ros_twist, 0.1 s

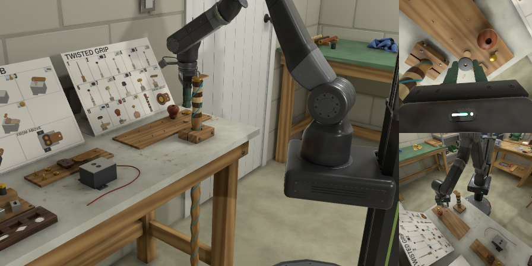R 544 -207 86, 0 0 -100, 40 -92 0, 33. Base. Camera 169 1306 600, 20 -91 -37, -98 -22 2

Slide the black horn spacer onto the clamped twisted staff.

twist: {linear: {x: -0.028, y: 0.049, z: 0.189}, angular: {x: 0.00, y: -0.01, z: 0.71}}
gripper: {position: 0.000}
cmd_vel: {linear: {x: 0.000, y: 0.000}, angular: {z: 0.00}}
